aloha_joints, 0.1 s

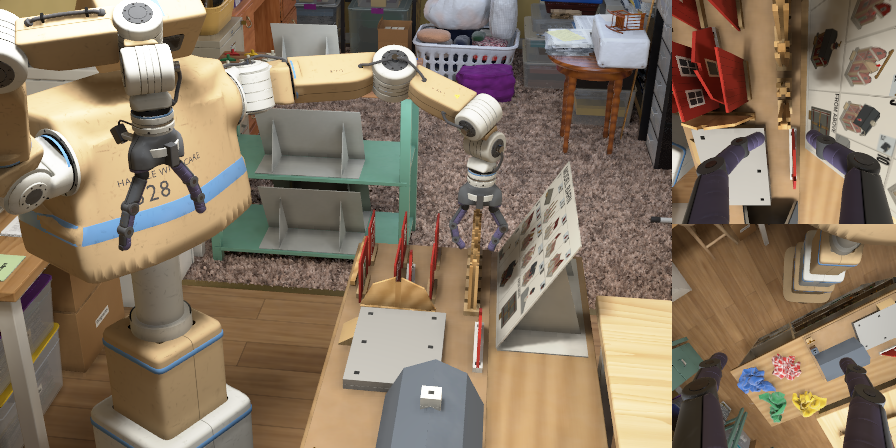R joints 158 18 -126 94 -84 61 57, 336 -233 535, 0 0 -100, 0 100 0, 126, tips 0 -74 146, 0 74 147. L joints 99 51 -128 55 -68 23 -53, 413 551 185, -2 -1 -100, 86 51 -2, 48, tips 0 34 146, 0 -30 147. Torso joints 622. Base. Camera 1335 -1039 1181, -57 68 -46, 77 63 -1
[1.730, 0.882, -2.237, 0.953, -1.181, 0.398, -0.923, 0.38, 0.000, 0.034, 0.146, 0.000, -0.030, 0.147, 2.749, 0.321, -2.198, 1.638, -1.465, 1.062, 1.002, 1.00, 0.000, -0.074, 0.146, 0.000, 0.074, 0.147, 0.622, 0.000, 0.000, 0.000]

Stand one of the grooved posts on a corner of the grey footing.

[1.700, 0.881, -2.231, 0.945, -1.155, 0.394, -0.918, 0.38, 0.000, 0.032, 0.146, 0.000, -0.032, 0.147, 2.749, 0.321, -2.198, 1.637, -1.465, 1.062, 1.002, 1.00, 0.000, -0.074, 0.146, 0.000, 0.074, 0.147, 0.622, 0.000, 0.000, 0.000]
